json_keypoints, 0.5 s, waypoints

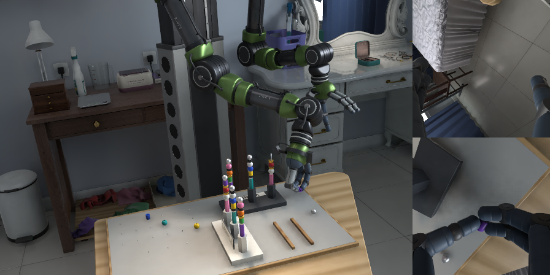R 552 -113 29, -2 -2 -100, -30 95 -2, 1, tips 0 -10 129, 12 5 129, -12 11 131. L 438 224 136, 66 0 -76, -75 6 -65, 126, tips 0 75 145, 12 -74 147, -12 -74 147. Base. Camera 1346 -957 670, -77 52 -37, 59 81 -9
{"right": {"points": [553.4, -109.9, 148.9, 554.6, -122.6, 29.1, 548.5, -102.8, 28.7], "thumb": [0.0, -10.0, 128.6], "index": [11.5, 5.2, 128.7], "middle": [-11.5, 10.5, 130.6]}, "left": {"points": [359.4, 224.9, 226.6, 382.9, 228.5, 88.2, 493.1, 220.4, 183.7], "thumb": [0.0, 75.2, 145.4], "index": [11.5, -74.1, 146.5], "middle": [-11.5, -74.1, 146.5]}, "base": [0.0, 0.0, 0.000]}

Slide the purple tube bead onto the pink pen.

{"right": {"points": [557.8, -67.7, 152.6, 548.3, -121.2, 45.2, 533.7, -108.0, 41.8], "thumb": [0.0, -8.2, 127.4], "index": [11.5, 5.0, 128.5], "middle": [-11.5, 6.8, 128.8]}, "left": {"points": [359.4, 225.0, 226.5, 382.9, 228.7, 88.0, 493.1, 220.5, 183.7]}, "base": [0.0, -0.1, 0.000]}
